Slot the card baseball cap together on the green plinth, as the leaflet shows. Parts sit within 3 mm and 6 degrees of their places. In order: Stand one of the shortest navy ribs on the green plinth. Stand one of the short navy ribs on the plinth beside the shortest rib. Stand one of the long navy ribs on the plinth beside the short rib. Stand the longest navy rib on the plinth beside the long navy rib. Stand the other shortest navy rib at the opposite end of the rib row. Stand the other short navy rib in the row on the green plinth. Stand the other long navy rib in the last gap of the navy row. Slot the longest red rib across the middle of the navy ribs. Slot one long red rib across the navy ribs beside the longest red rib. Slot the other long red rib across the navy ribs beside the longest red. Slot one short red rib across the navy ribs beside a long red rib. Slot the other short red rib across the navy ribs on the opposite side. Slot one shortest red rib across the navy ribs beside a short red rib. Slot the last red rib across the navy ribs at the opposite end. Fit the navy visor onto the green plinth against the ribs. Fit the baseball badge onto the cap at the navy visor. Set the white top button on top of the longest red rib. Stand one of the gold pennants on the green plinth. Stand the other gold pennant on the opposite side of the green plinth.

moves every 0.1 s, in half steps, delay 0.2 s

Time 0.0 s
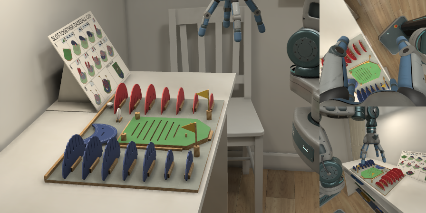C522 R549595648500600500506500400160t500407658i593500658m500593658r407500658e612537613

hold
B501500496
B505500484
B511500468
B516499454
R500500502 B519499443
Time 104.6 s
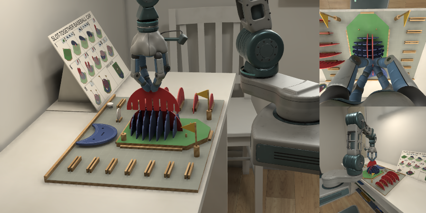C522 R486624605501600499415500447006t500488657i512500657m500513657r488500657e553537620

R500522500i489499494m501490494r511499494
R500522500i489499494m501490494r511499494
R500524500i489499494r511499494
R500524500i489499494m501490495r511499494
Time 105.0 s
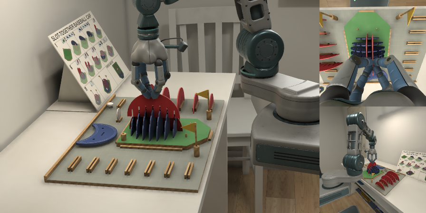C522 R486629605501600499415500447006t500488657i512500657m500513656r488500657e551538620

R500522500i489499494m501490495r511499494
R500522500i489499494m501490495r511499494
R500522500i489499494m501490495r511499494
Ri489498494m501490495r511498494
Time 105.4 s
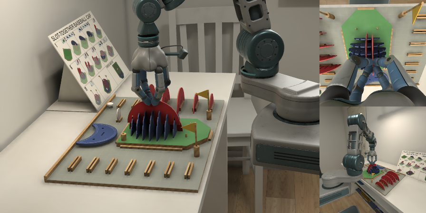C522 R486634605501600499415500447006t500488657i512500657m500513656r488500657e549538619

R500504500i489498494m501490495r511498494
Ri489498494m501490495r511498494
Ri489498494m501490495r511498494
Rt500505498i492499496m501492496r508499496
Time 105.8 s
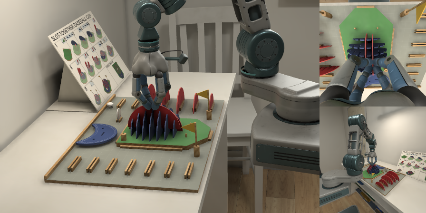C522 R486637605501600499415500447006t500488657i512500657m500513656r488500657e549538619

Rt500502500i497500499m500497499r503500499
Rt500499500i501500500m500501500r499500500
Rt500497500i503500500m500503500r497500500
Rt500496499i503500499m500504499r496500499
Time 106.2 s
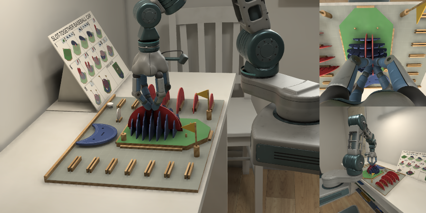C522 R486637605501600499415500447008t500487657i513500657m500514657r487500658e549538619

hold
Ri502500500m500502500r498500500
Rm500500501r498500500
Rt500499501i502500501m500500501r498500501
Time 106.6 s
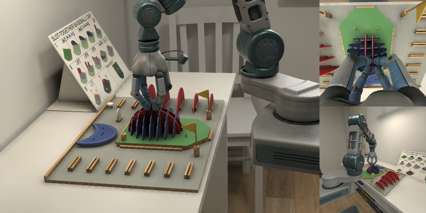C522 R486637605501600499415500447015t500483656i516500657m500518656r484500657e549538619

Rm500500501
Rt500499501
Rt500499500m500501500
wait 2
R500494500
R500488500500502500500
R500482500500510500500
R500478502500518500500
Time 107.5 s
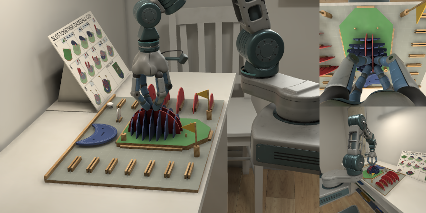C522 R486636605501600499415500447018t500482657i518500657m500518657r482500658e549538619

R501480508500528500500
R499488514500534500500
R498494524500536498500
R497498536500536498500e501504516
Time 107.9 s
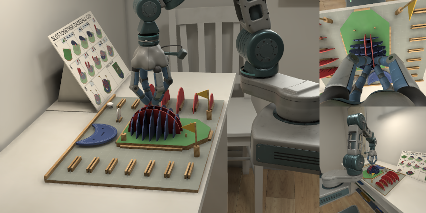C522 R486632606500600499408500462018t500482657i518500657m500519657r482500658e551538620

R498502548500536500500
R499504556500538500500
R497504562502538500500
R496506569502536500500
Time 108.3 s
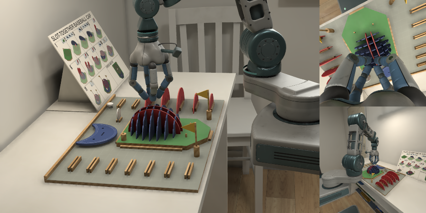C522 R486631615501600498401500488018t500482657i518500657m500519657r482500658e551538623

R496508573500536500500
R496508573500536500500
R496508573502536502500
R496508571502536502500
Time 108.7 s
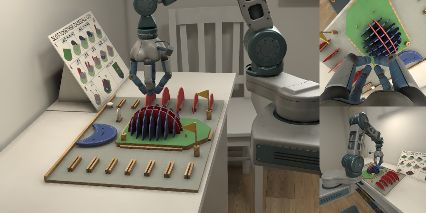C522 R485633629501600498401501516018t500482657i518500657m500519657r482500658e550539627

R496508571502536500500
R496508571500536500500
R498508570500536500500
R498508568502536500500
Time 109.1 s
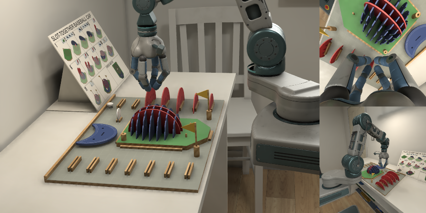C522 R484635645500600499409501542018t500482657i518500657m500519657r482500658e548541632

R495508561502538500500
R497508554502538500500
R498506548502536500500
R497506540502534502500
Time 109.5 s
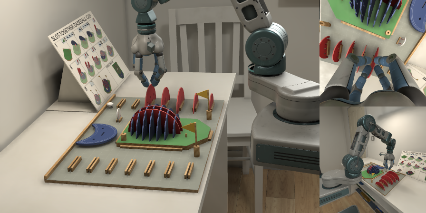C522 R483636659500600499425501566018t500482657i518500657m500519657r482500658e544543637

R497506532500530502500
R498506524500524500500
R499508514500514500500
R498508504
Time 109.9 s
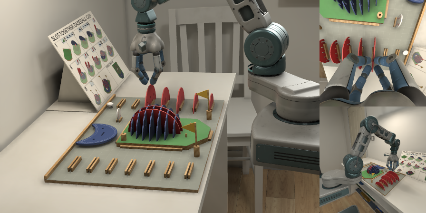C522 R482638668500600499443500582018t500482657i518500657m500519657r482500658e542544640

R500506500
hold
hold
hold
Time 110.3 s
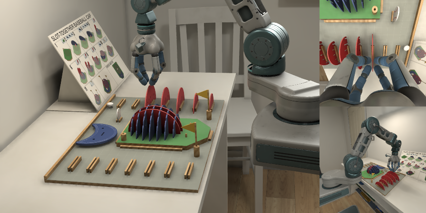C522 R482639669500600500446500584018t500482657i518500657m500519657r482500658e542545640

R500508500
R500516500
R500520500
R500518500
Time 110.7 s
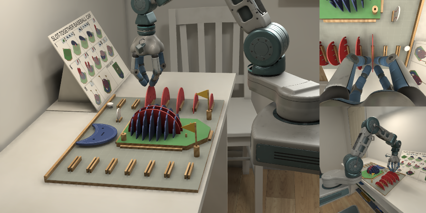C522 R482641669500600500446500584018t500482657i518500657m500519657r482500658e541545641

R500512500
R500504500
hold
Rt500504500i495500500m500496500r505500500
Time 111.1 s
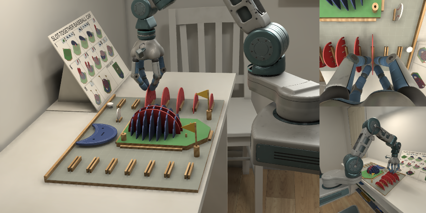C522 R482644669500600500446500584018t500482657i518500657m500519657r482500658e540546641

hold
Rt500505500i495500500m500496500r506500500
Rt500505500i495500500m500495500r506500500
Rt500503500i499500499r501500499
Rt500501499i496500498m500497499r504500498
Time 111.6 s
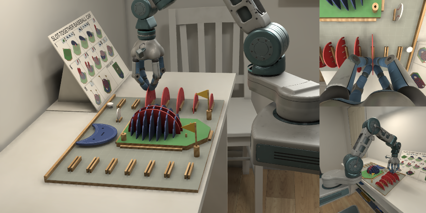C522 R482644669500600500446500584010t500486658i514500658m500515657r486500658e540546641

Rt500504497i491500495m500493496r509500495
Rt500507495i487500493m500489493r513500493
Ri487500493r513500493
R500496500
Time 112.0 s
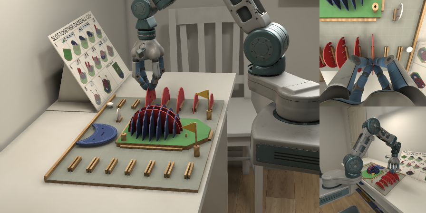C522 R482644669500600500446500584007t500487657i513500657m500513657r488500658e540546641

R500492500t500506497
R500486500
R500484500
R500482498
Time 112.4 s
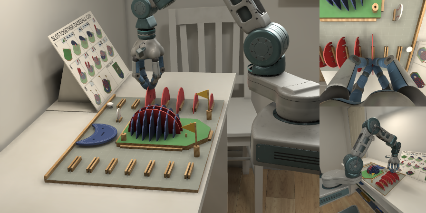C522 R482643669500600500446500584006t500488656i512500657m500513657r488500657e541545641

R500480498500498500500
R501480492500490500500
R503478486500480498500
R504476476500472498500
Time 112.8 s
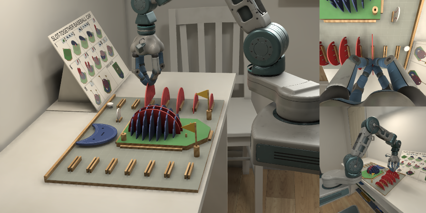C522 R482638668499600500445500583006t500488656i512500657m500513657r488500657e542544640

R503476468500466500500
R505478461500464500500e523492486
R504478455500462500500
R506476451500462500500
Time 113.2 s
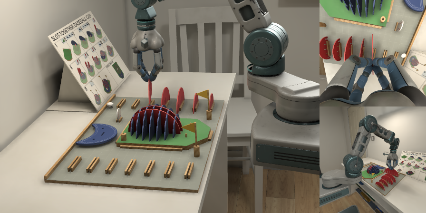C522 R483633662500600500428500569006t500488656i512500657m500513657r488500657e546542637

R505478445500464500500
R505478445500464500500
R505480445500464500500
R505482445500464498500
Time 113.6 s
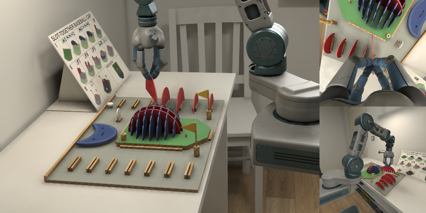C522 R484629651500600500411499546006t500488656i512500657m500513657r488500657e551540632

R507482445498462498500
R505482445498462500500
R505482445500464500500
R505484445500464498500
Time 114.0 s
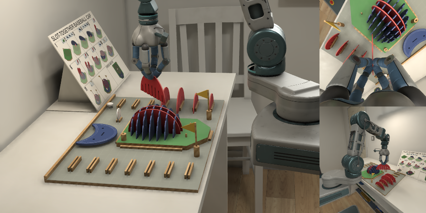C522 R486625640500600500402500520006t500488656i512500657m500513657r488500657e555538628

R506486447500464500500
R506486451500464500500
R506488455498462500500
R505490459498462498500
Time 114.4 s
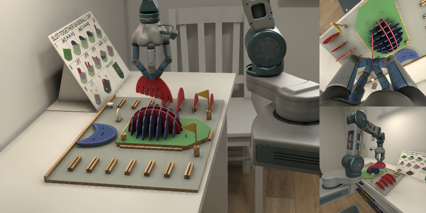C522 R487621628500600501400500493006t500488656i512500657m500513657r488500657e557537625

R503492464500464498500
R501494468500464500500
R502498474500466500500
R504500480500470500500
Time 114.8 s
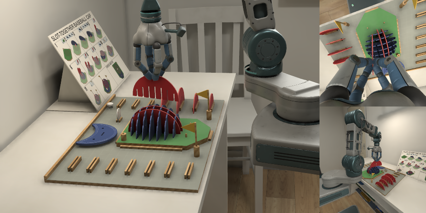C522 R488619619500600500406500465006t500488656i512500657m500513657r488500657e558537624

R503504484498476500500
R501506490498486500500
R500506498
hold
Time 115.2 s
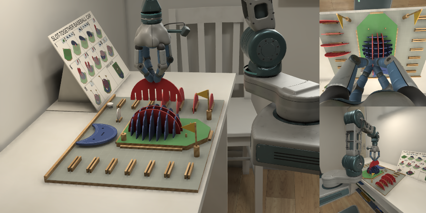C522 R489620615500600500415500447006t500488656i512500657m500513657r488500657e558537623

hold
hold
hold
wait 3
R500504500500502500500
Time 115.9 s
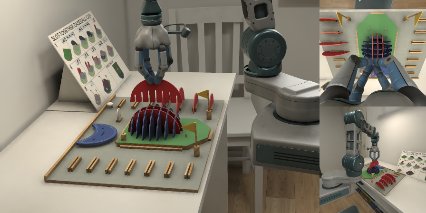C522 R489620615500600499416500446006t500488656i512500657m500513657r488500657e558537623

R500508500
R500516500500502500500
R500520500t500505498i488499494m500489494r513499493
R500522500
R502524500
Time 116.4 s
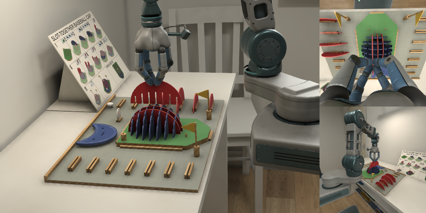C522 R489623615500600499415500447006t500487656i512500657m500513657r488500657e557537623

R500524500
R500524500
R500524500t500506497i489499494r513499493
R500522500i489499494r513499493
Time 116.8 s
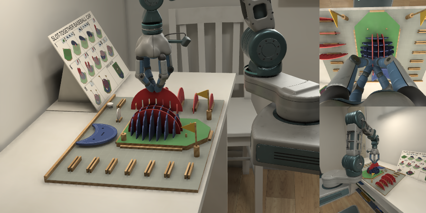C522 R489628615500600499415500447006t500487657i512500657m500513657r488500657e555537623

R500522500i489499494r513499493
R500524500i489499494r513499493
R500524500i489499494r513499493
R500520500i489499494r513499493
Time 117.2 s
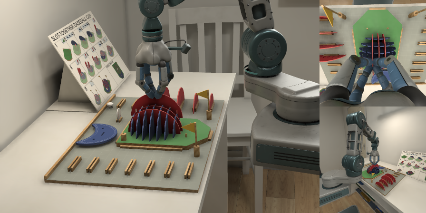C522 R489633615500600499415500447006t500487657i512500657m500513657r488500657e553538623

R500512500i489499494r513499493
Ri489499494r513499493
Ri489498494r513498493
Ri489498494r513498493
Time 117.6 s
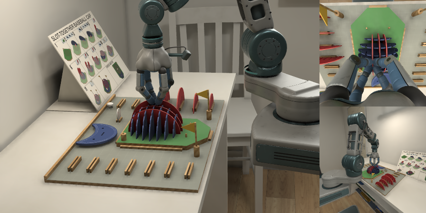C522 R489637615500600499415500447006t500487657i512500657m500513657r488500657e552538623

Rt500504498i491499496m500492496r510499495
Rt500501500i497500499m500497499r503500499
Rt500499500i501500500m500501500r499500500
Rt500497500i503500500m500503500r497500500
Rt500496499i504500499m500504499r496500499
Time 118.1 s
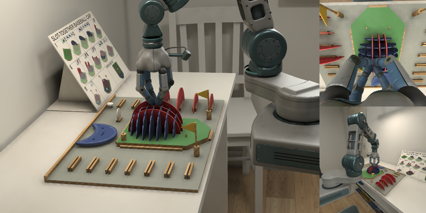C522 R489637615500600499415500447008t500486657i513500658m500514657r487500658e552538623

Rt500497500
hold
Ri502500500m500501500r498500500
Rm500501501
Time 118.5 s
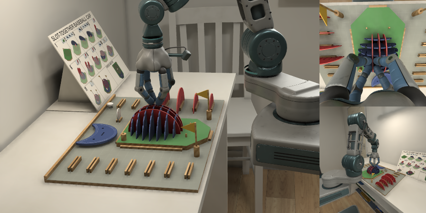C522 R489637615500600499415500447015t500483657i517500657m500517656r483500657e552538623

Rt500499500
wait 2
R500498502500510500500r499500500
R501494506500520500500
R503492512500528500500
R504494520500534500500
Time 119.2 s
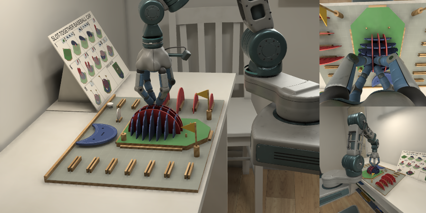C522 R489636615500600499412500452017t500482657i518500657m500518657r482500657e553538623

R504496528500536500500
R505498534500536500500
R506498542500538500500
R506498548502538500500
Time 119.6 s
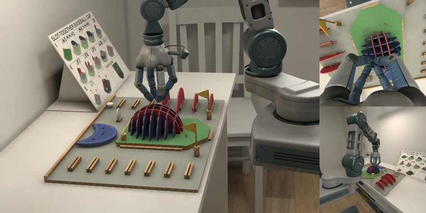C522 R489635620500600499403500475017t500482657i518500657m500518657r481500657e554538624

R507500554502536500500e508504519
R507502558500536500500
R509504561500536500500
R507504560500536500500
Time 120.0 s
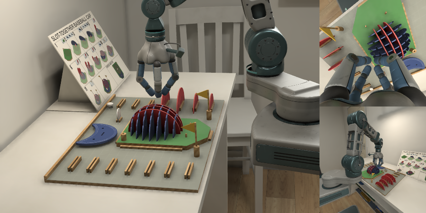C522 R491635631500600500400500503017t500482657i518500657m500518657r481500657e556538628

R507504558500536500500
R509504559500536500500
R507504558500536500500
R507506556502536500500
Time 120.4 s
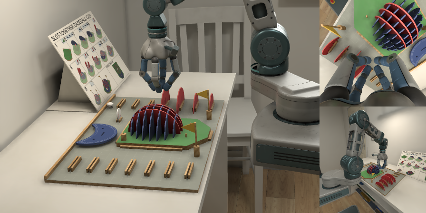C522 R492636644500600499404500530017t500482657i518500657m500518657r481500657e556539632

R509506553502536500500
R508506547500536502500
R506508542500536500500
R505508538500536500500
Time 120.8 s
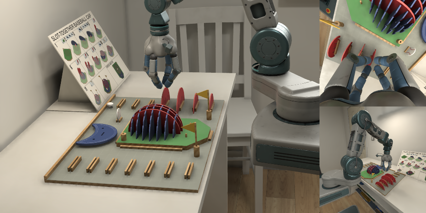C522 R494637656500600500416500554017t500482657i518500657m500518657r481500657e555540635

R503508532502536500500
R504508528502536500500
R502510520500532500500
R501512512500524500500
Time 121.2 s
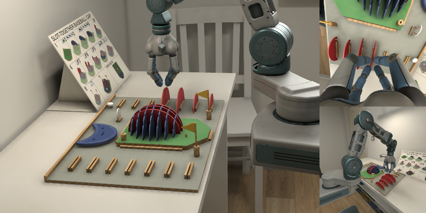C522 R495639664500600500434500575017t500482657i518500657m500518657r481500657e553541638

R501510506500512500500
R500508500
R500504500
hold
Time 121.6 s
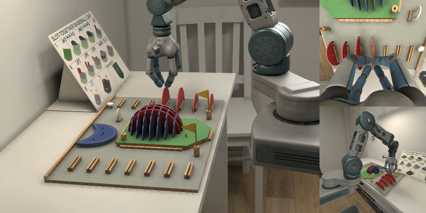C522 R495641666500600500446500584017t500482657i518500657m500518657r481500657e552541639

hold
R500508500
R500516500
R500520500
R500518500
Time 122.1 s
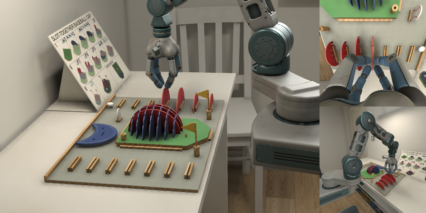C522 R495643666500600500445500584017t500482657i518500657m500518657r481500657e551542639

R500512498
hold
hold
Rt500504500i496500500m500496500r504500500
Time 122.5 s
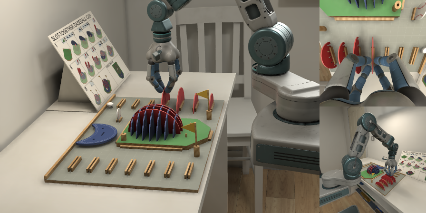C522 R495646666500600500445500584017t500482657i518500657m500518657r481500657e550542640

hold
Rm500496500r504500500
Rt500504500i496500500m500496500r504500500
Ri496500500m500495500r504500500
